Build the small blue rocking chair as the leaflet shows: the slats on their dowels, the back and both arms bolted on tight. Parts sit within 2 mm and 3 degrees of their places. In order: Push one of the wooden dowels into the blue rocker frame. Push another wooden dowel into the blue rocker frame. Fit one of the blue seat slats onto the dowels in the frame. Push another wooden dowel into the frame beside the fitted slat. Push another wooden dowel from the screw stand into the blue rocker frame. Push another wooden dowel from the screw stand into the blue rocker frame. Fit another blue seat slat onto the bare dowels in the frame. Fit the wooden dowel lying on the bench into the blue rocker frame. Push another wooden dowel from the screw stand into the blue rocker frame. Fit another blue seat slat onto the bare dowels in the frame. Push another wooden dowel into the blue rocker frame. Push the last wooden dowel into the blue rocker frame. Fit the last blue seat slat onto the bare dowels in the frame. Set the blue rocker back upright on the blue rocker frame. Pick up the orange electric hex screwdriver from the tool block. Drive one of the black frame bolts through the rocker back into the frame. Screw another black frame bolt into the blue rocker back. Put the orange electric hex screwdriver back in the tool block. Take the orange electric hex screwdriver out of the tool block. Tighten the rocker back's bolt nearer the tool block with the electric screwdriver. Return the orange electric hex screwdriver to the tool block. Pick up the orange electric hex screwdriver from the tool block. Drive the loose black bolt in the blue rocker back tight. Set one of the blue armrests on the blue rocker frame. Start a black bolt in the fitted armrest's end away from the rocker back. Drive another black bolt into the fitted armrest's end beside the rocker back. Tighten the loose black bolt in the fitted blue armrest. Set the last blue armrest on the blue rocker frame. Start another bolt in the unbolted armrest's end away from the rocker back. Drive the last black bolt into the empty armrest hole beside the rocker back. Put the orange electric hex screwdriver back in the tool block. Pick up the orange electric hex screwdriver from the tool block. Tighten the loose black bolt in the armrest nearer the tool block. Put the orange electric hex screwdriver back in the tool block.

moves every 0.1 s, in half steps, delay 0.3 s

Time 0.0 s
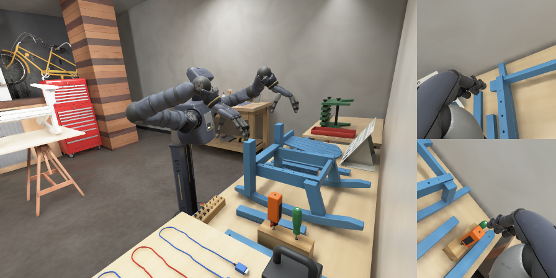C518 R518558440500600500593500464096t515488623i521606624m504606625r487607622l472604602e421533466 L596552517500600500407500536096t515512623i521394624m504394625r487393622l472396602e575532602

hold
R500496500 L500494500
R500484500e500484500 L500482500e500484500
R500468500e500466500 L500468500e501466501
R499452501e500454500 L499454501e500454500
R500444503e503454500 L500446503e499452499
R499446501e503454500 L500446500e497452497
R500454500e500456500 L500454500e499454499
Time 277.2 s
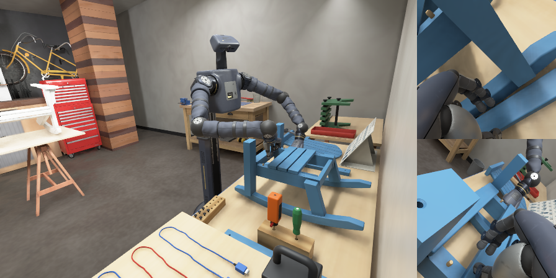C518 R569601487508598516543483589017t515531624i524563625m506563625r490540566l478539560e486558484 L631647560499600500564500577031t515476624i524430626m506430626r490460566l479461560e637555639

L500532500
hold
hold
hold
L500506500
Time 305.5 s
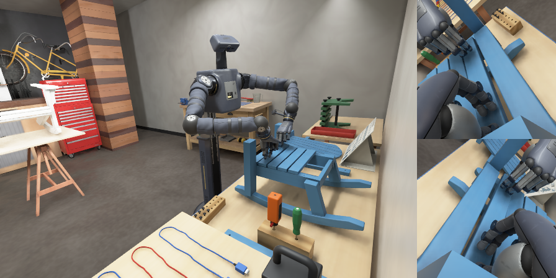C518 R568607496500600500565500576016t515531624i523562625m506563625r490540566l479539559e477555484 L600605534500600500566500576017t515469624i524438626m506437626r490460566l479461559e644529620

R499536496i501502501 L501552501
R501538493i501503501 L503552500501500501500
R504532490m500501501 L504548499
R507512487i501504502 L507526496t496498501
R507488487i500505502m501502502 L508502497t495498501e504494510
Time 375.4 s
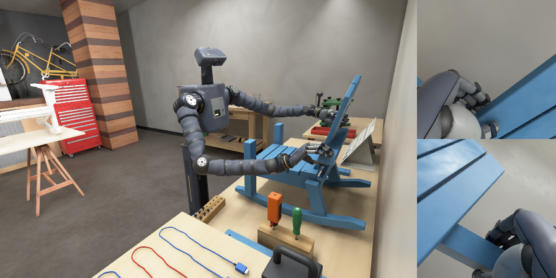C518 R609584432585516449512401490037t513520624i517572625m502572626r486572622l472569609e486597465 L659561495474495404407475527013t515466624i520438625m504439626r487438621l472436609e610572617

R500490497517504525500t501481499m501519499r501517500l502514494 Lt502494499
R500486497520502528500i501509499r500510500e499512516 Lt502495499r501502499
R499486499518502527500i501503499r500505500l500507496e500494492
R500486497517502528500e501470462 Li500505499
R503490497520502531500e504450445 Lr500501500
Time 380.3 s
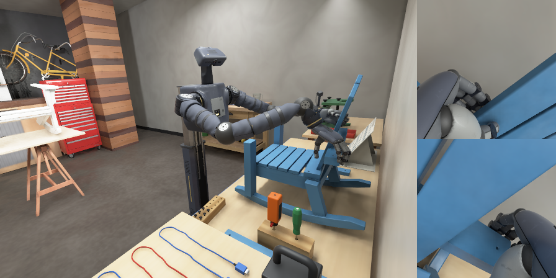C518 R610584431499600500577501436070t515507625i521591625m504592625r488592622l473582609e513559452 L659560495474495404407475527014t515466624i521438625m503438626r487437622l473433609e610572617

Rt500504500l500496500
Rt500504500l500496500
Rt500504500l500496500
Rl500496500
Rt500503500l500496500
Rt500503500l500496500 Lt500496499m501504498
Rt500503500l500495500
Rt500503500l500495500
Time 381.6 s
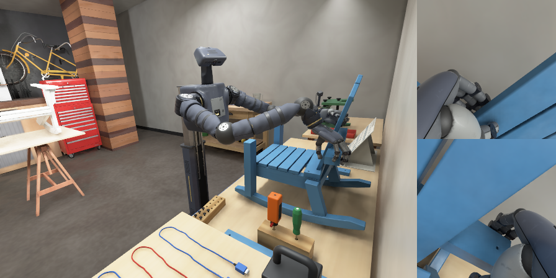C518 R610584431499600500577501436059t515518625i521591625m504592625r488593622l472567609e514559452 L659560495474495404407475526013t515466624i521438625m504438625r487437622l473433609e610572617

Rt500503500l500494500
Rt499503500l501494500
Rl501495500
Rt500503500
Rt500503500
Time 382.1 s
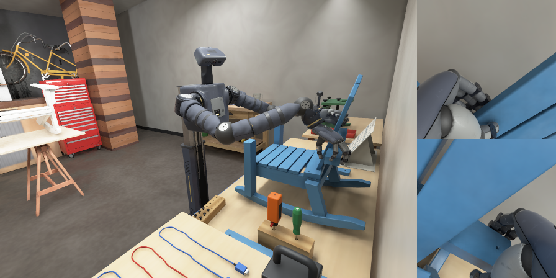C518 R610584431499600500577501436056t516521625i521591625m504592625r488593622l472557610e514559452 L659560495474495404407475526013t515466624i521438625m504438625r487437622l473433609e610572617

Rt500503500
Rt500503500
Rt500504500
hold
Rt500504500
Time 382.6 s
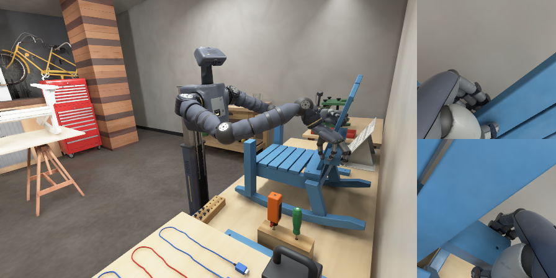C518 R610584431499600500577501436051t515526625i521591625m504592625r488593622l473553610e514559452 L659560495474495404407475526013t515466624i521438625m504438625r487437622l473433609e610572617

R499498499t500500499i500498500r500501500l498507501
R500498497t501517494i500488500m500494500r500498500l500535500
R504498496500498500500t504533486i499479500m500489500r500496500
R504498496t505542478i499474498m500486499r500494500
R504496496500498500500r500494500
R506496494500498500500t506541479r500494500l500501499
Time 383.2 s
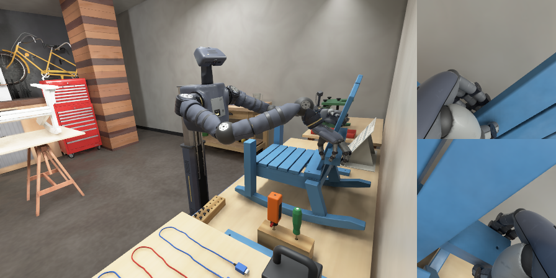C518 R610584430499600500577501436046t515529624i521589625m504591625r488593622l470573612e514558453 L659560495474495404407475526013t515466624i521438625m504438625r487437622l473433609e610572617

R503496494500498500500
hold
hold
hold
hold
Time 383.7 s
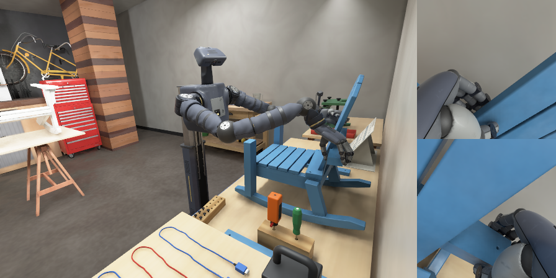C518 R612584429499600500579501438044t515530624i521589625m504590625r487592622l472587609e515558453 L659560495474495404407475526013t515466624i521438625m504438625r487437622l473433609e610572617

hold
hold
R497496503
hold
Lt502496499
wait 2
R494492506
R490490507
R489490509499502499500
R490490510
R490490510499502499500
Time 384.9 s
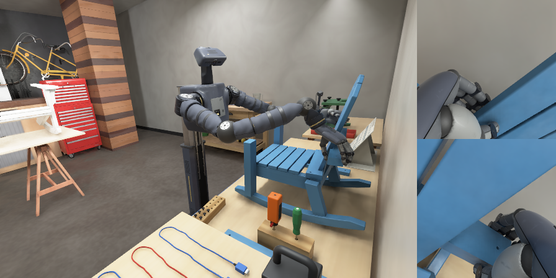C518 R611584429499600500579501438044t515531624i521589625m503590625r487592622l472588609e514558453 L659560495474495404407475527013t515467624i521438625m504438625r487438622l473433609e610572617

R490490510499502499500
R492490511499502499500
R492490511499502499500
R492490511497502497500
R490492510497502497500
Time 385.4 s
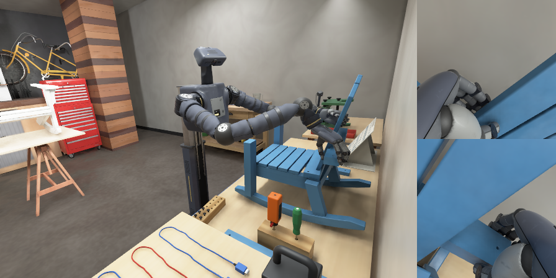C518 R608584430500600500577500437044t515531624i520589625m503590625r487591622l472588609e512560452 L658561494474495404407475527014t516467624i521438625m504439625r487438622l473433609e610572617

R490492510499502499500
R492492511499502499500t505539480i500474497m501487498
Lt499495499
hold
hold
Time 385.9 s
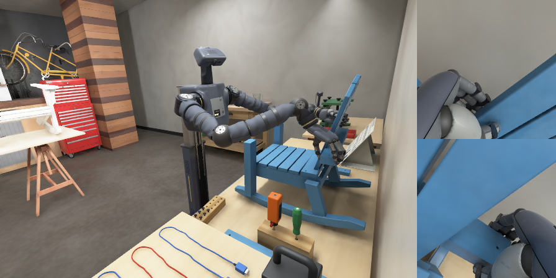C518 R606584432500600499576499435044t515531624i520589625m503590625r487591622l472588609e510561451 L658561494474495404407475527014t516467624i521438625m504439625r487438622l473433609e610572617

L501504504t500496499i500503499m500502499
R500490506497498497500 Lt500498500i500501500m500501500
R500490506497496497500 L500502506t500501500i500499500m500499500r500499500l500499500
R500492506497496497500 L500500506t499502500i500498500m500497500r500497500l500498500
R500492506497496497500 L501500507t499503500i500496500m500496500r500496500l500496500
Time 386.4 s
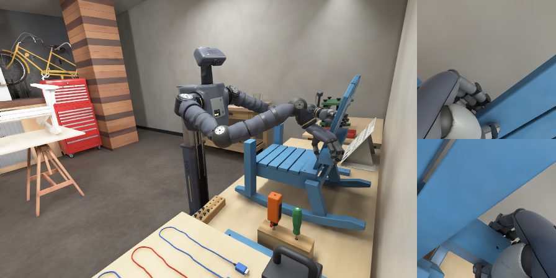C518 R605584433501600499576499435044t516531624i520589625m503590625r487591622l472588609e510561451 L658561495474495404407475527015t516468625i521438625m504439625r487438622l473433609e610572617

L504496510t499504500i500495500m500495500r500495500l500495500
R500490506497496497500t503539480r501494500 L511492520t499511500i500488500m500488500r500489500l500488500
L520490531t500519500i500482500m500483500r500484500l500481500
L528488540503502497500t500523500i500478500m500478500r500479500l500481499
L530488541508504494500i500484500m500483500l500489499
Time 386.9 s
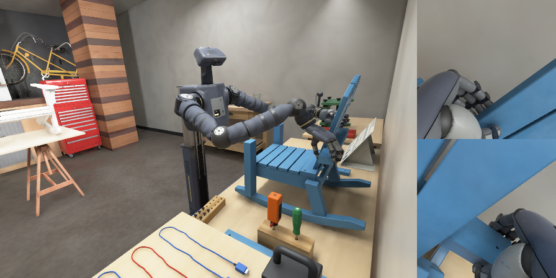C518 R605584433501600498577498436044t517531624i520589625m503590625r487591622l472588609e509562450 L660561497474496404407475526027t515474625i521432626m504432625r487431622l473427609e610571618

L520492528516508487500r500490500l501498500
Rt502538481 L509498511523510483500l500500501
R501492504 L503500503528510480500l500499500
L503502503530510479500
L503502503530512479500l500498499
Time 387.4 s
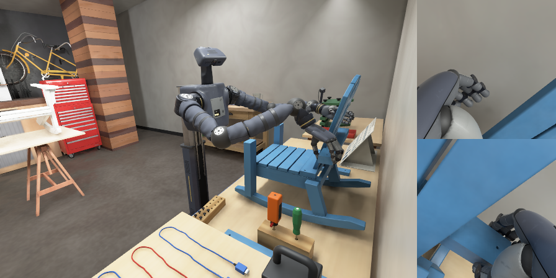C518 R605584433501600498577498437044t517531624i520589625m503590625r487590622l472588609e509562450 L665560504469508405406479529072t515497625i521410626m504409625r487410622l473409609e611567621

L504502501528512480500
L503502500530512479500
Rt501538481i501474497 L501502501530512479500
L501502501530512479500
L500502500528510480500
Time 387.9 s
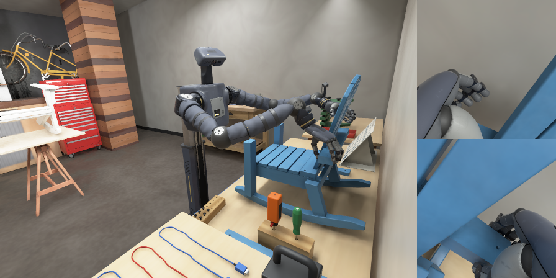C518 R605584433501600498577498437044t516531624i520589625m503590625r487590622l472588609e509562450 L666562504464539415407489534073t515497625i521410626m504409625r487409622l473410609e614560617

L501502499528510480500e510470479
L501502499528512480500
Rt500538481 L500504500530512479500
L500504500530512479500
L500504500530512479500
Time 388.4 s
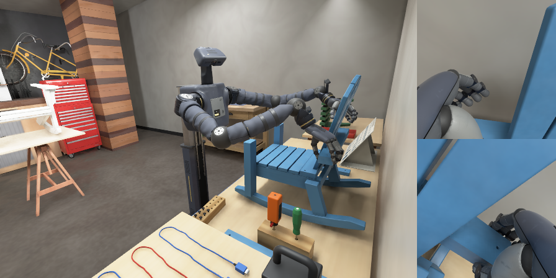C518 R605584433501600498577498436044t516531624i520589625m503590625r487590622l472588609e509562450 L667564504466566433409496542073t515497625i521410626m504409625r487409622l473411609e617553611

L500502500528512480500
L500504500528510480500
L501504499527510479500
R500490506497496497500 L499504499528512477500
Rt499538482m502487498 L499504499530512479500e500474475
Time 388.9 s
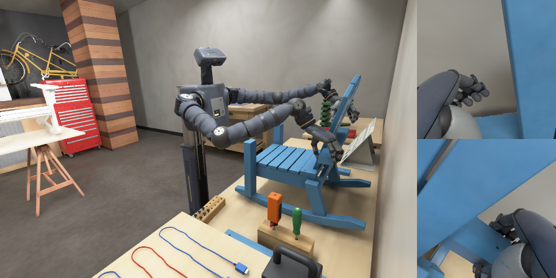C518 R605584433501600498577498436044t516531624i520589625m503590625r487590622l472588609e509562450 L668567504475587457414500551073t515497625i521410626m504409625r487409622l473411609e618546604

L499506499530512479500
R501490504 L499506499528512480500
L499506499528510480500
L499508499527510482500
L497518500520508486500
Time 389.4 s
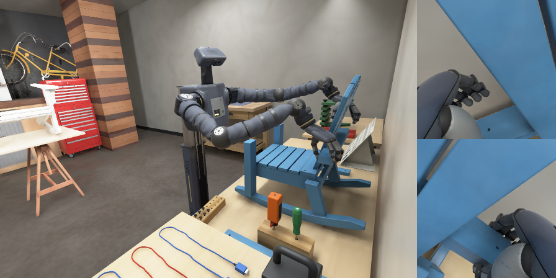C518 R605584433501600498577498437044t516531624i520589625m504590625r487590622l472588609e509562450 L669569504489598484420501560073t515497625i521410626m504409625r487409622l473411609e618541597

L499526501511506491500
L500520503504502496500
hold
L497500503
hold
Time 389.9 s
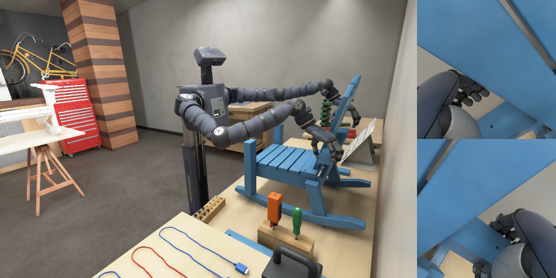C518 R605584433501600498577498437044t516531624i520589625m504590625r487590622l472588609e509562450 L669574504500600500424500565073t515497625i521410626m504409625r487409622l473411609e618540592

Rt498537481i502474497 L497500503
L496510507
L494522511
L496530513501498501500
L497530508
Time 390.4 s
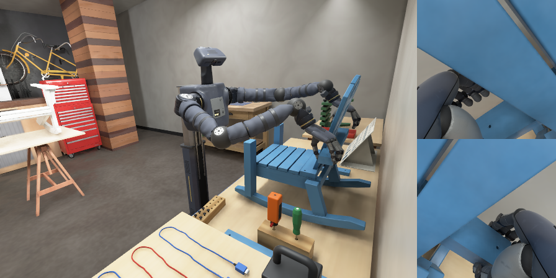C518 R605584433501600498577498437044t516531624i521589625m504590625r487590622l472588609e509562450 L669575504500600500424500565073t515497625i521410626m504409625r487409622l473411609e618541593

L497528503e499504507
L497524503e500504506
L499512504
hold
hold
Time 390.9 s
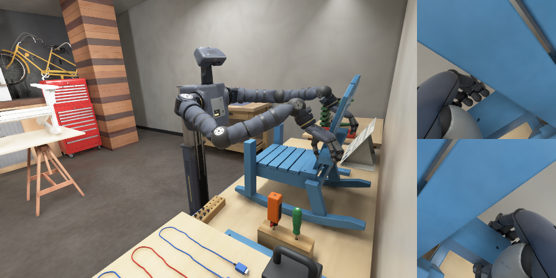C518 R605584433501600498577498436044t515531624i521589625m504590625r487591622l472588609e509562450 L668583505499600501423499564073t515497625i521410626m504409625r487409622l473411609e618543595

L499498501
Lt500498500i500503500m500504500r500503500l499503500
Lt500497500i500504500m500505500r500504500l499503500
Lt500497500m500505500l499502500
Lt500497500i500504500m500505500r500504500l499499499
Rt498537482 Lt500497500i500504500m500505500r500504500l499497498
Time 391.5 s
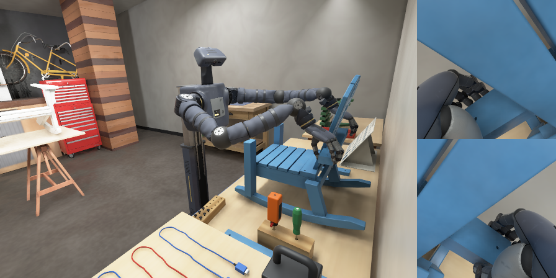C518 R605584433501600498577498436044t515531624i521589625m504590625r487591622l472588609e509562450 L668584505499600501423499564069t515496625i521412626m504412625r487411622l473415610e618544595

Lt500497500i500504500m500505500r500504500l499497498
Lt500497500i500504500m500505500r500505500l499492498
Lt500496500i500505500m500505500r500505500
Lm500505500r500505500
Lt500496500i500505500m500505500r500505500
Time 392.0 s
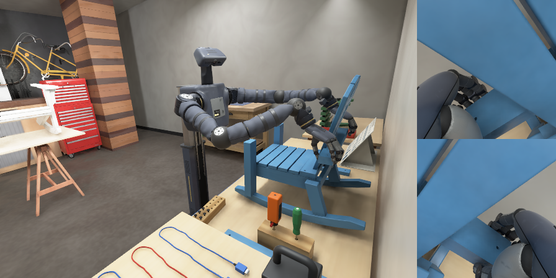C518 R605584433501600498577498436044t515531624i521589625m504590625r487591622l472588609e509562450 L668584505499600501423499564058t515492625i521418626m504419626r487417622l473416611e618544595

Lt500496500i500505500m500500499r500506500
Lt500496500i500506500r500506500
Lt500496500i500500499m500499500r500500499
Lt499496499
Lt500484497i500510498m500504499r500503499
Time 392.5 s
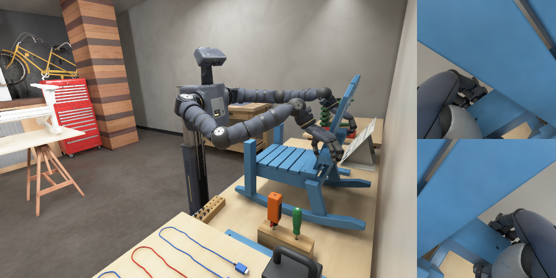C518 R605584433501600498577498436044t515531624i521589625m504590625r487591622l472588609e509562450 L669584505499600501423499564049t516486625i521423626m504422625r487424622l472410609e618544595

Lt502468492i499521496m500509498l500501500
Lt504457484i499528493m500514496r501507499l500502501
Lr501508499l500502501
Lt505456484i500528493m500514497l500503501
Ll500501500
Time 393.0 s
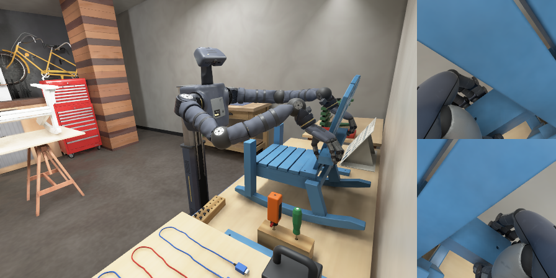C518 R605584433501600498577498436044t515531624i521589625m504590625r487591622l472588609e509562450 L669585505499600501423499564044t515483624i521424625m504423625r487423622l472411609e618544595

Li499529492
L497496503t504456483
R500488508499498496500 L500494503499502499500
R499486510e496496496 L503490503
R500488508497498497500e496494496 L504494501
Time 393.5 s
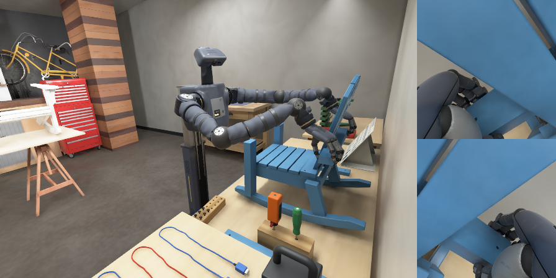C518 R605584433501600498577498436044t515531624i521589625m504590625r487591622l472588609e509562450 L669584505499600501424499565044t515482624i520424625m503424625r488424622l473416611e618544595

R500492506 L501496501
L499496501
R499494504
hold
hold
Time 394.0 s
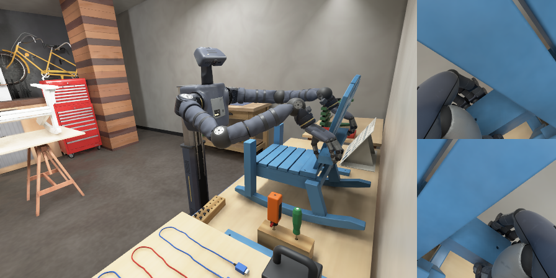C518 R605584433502600498576497436044t515531624i521589625m504590625r487591622l472588609e508562450 L669584505499600500424500565044t515483624i520425625m503424626r487424622l473416611e618544595

hold
hold
Rt499536483m500487498r502494500 L497494506
hold
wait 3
R497490503 L497490500
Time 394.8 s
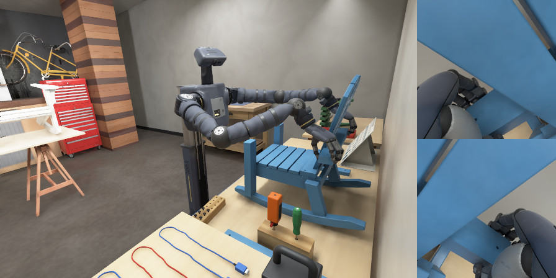C518 R606584434502600498577497436044t515531624i521589625m504590625r489591622l472588609e509562450 L669584505499600500424499565044t515483624i520424625m503424626r487424622l473416611e618544595

R494488503 L499488499499502499500
R494490503497500497500 L499490499
R497492503 L497492500
R497494503 L497494500
L496494501501498499500
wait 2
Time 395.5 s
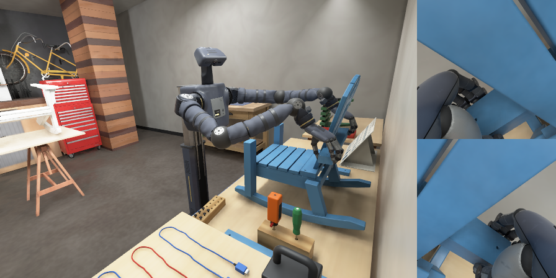C518 R606584433502600497576496435044t515531624i522589625m503590625r489591622l472588609e508562450 L670584505500600500425500566044t515483625i520425625m503424626r487425622l473415610e618544594

Rt499529488i500481499m501490498r500496500
R497492503t499510497i500494500m500497499r500499500
R499492501t500499500i500501500m500501500r500501500l500501500
R499492501t500498500i500502500m500502500r500502500l500502500
R497492500t500497500i500503500m500503500r500503500l500504499
Rt500497500i500504500m500504500r500505500l500504499 L497492500499500499500
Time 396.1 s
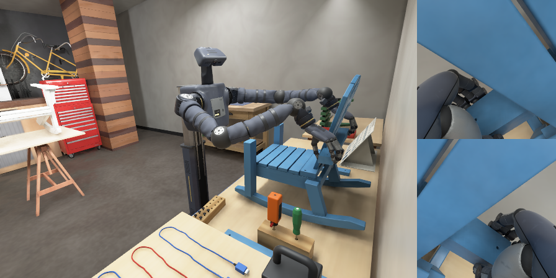C518 R606584433502600497576496435047t515529624i521590625m503591625r488591622l472588609e509562450 L670584505500600501425499566044t515483624i520424625m503424626r487424622l473415610e618544594

R497500497t500479500i500512499m500511500r500509500l500509497 L497490500496504496500
R499500499t500471500m500513500r499512500l500510495 L496488499493508493500
R499490499i500507500m500510500l500506497
R497478500m500502500r499503500l500502499 L493488499
R499464499i500498501m501496500r500498500l499500500 Li501529491m502514495r499507499
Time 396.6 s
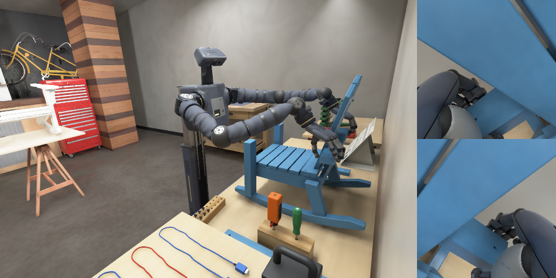C518 R606583433503600497577495436076t515512625i521602625m503602625r488601622l472596606e509561450 L670584505502600499426502568044t516482624i519424626m503424626r487425622l473415610e618544596

R497454497i500495501m501494500r500495500
R482450490i500494500m500493500r500494500
R460460483i500494500m500494500r500494500
R431484473501500501500l500502499
R409512469
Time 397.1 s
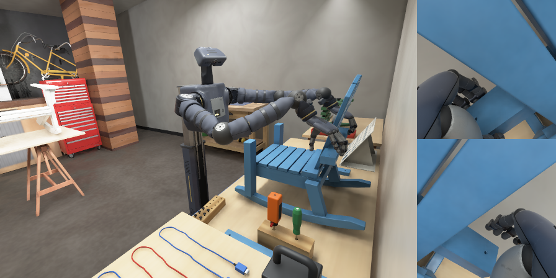C518 R606574432503600496577495436087t515498624i521599626m504600625r488601622l472595607e510557449 L670584505502600498427503568043t517482624i520424626m504424626r486425622l472415610e618544596

R402536468 Lt501457483r501507499
R405548468501500501500e407528475
R409552469503500503500e407524480
R411552470e407520486
R411552470503500503500
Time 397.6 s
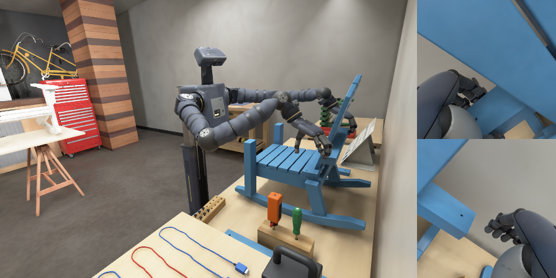C518 R585578424502600497577496436084t515498624i521596625m504596625r488597622l473595607e490563442 L669584505502600498427503568043t517482624i520424626m504424626r487425622l472414610e618544596

R409550469
R412550469501502501500
R419550473501502501500
R441544480 Lt500457483r500508498
R463536489
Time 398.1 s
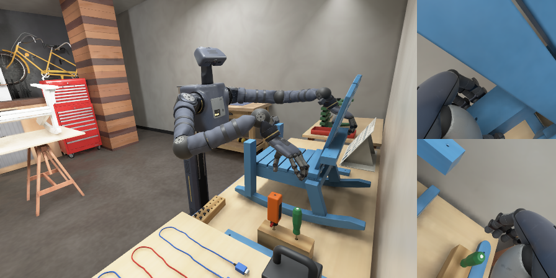C518 R562592416500600499576499435084t515498624i521596625m504596625r488597622l473595607e465567440 L670584505502600498427503568043t517482624i520424626m504424626r487425622l472414610e618544596

R483520494
R493506499
hold
hold
hold
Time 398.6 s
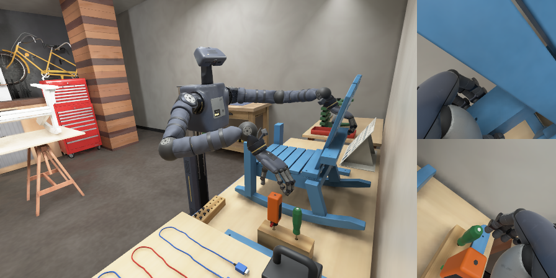C518 R553600413500600499576500435084t515498624i521596625m504596625r488597622l473595607e456567441 L670584505502600498427503568044t517482624i520424626m504424626r487425622l472414610e618544596

Lt499456483
R499500501
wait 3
R497520503t500506500i500492500m500491500r500493500l500494502
R497542503i500490500m500490500r500489500
R497554503501498499500t500506500i500496500m500495500l500495502 Lt498457483
R497552500t500506500i500497500m500497500r500496500
R497552500500500500500t500509500i500496500m500498500r500499500
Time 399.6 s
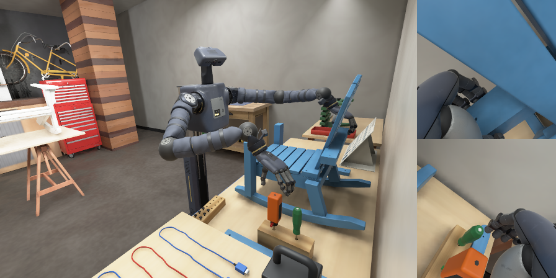C518 R553603414500600499576500435077t515500624i521592626m504592625r488594622l473591609e455569442 L669584505502600498427503568044t516482624i520424626m504424626r486425622l472414610e618544596

R496552501t500503500i500497500
R496548501t501510500i500496500m500497500
R497540500t500498500i500501500m500499500l499501499
R497522500
Rm500501500l499502499
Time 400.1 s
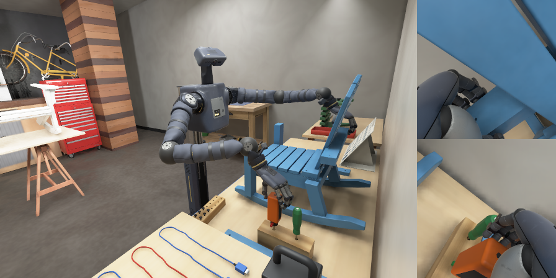C518 R553618414500600500577500436061t515509624i521585626m504586625r488587622l473588609e455574444 L669584505502600498427503568044t516482624i520424626m504424626r486425622l472414610e618544596

hold
R497498500
Rt500505500i500496500m500496500r500496500l500500499
Rt500513500i500488500m500488500r500489500l500493499
Rm500488500r500488500l500493499
Rt500511500i500488500m500488500r500488500
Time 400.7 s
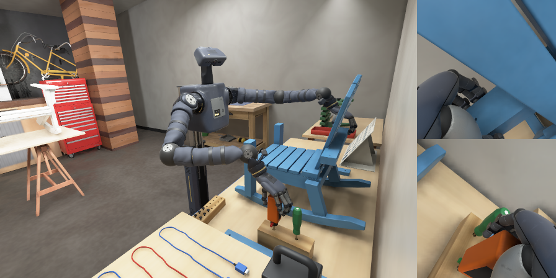C518 R553622414500600500576500436063t515508624i521586626m504586625r488587622l473586610e455575445 L669584505502600498427503568044t516482624i520424626m504424626r486425622l472414610e618544596

Rt500508500i500494500m500495500r500494500l499493499 Lt497457483r501507499
Rt500498500i500499500m500499500r500494500l500495500
Rt501516496i499492498m500497498r500497499l500493500
Rt503533489i499483495m500492497r500495499
Rt505545481i499477492m500489496r500493498
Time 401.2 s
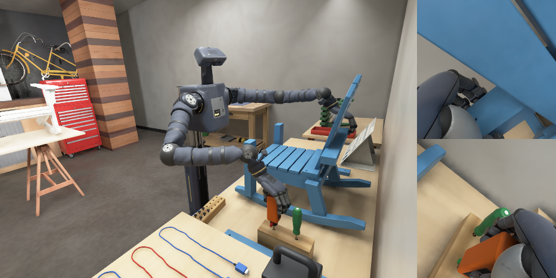C518 R553622414500600500576500436039t515519625i521573626m504573626r488573622l472576609e455575445 L669584505502600498427503568044t516482624i520424626m504424626r487425622l472414610e618544596

Rt504543482r500494498
Rt504543482i499474492m500486496r501493498l500497500
Rt503542482i500473492
Rt502541483i500474492r501494499
Rt501538485i500476493m501488496r500495499
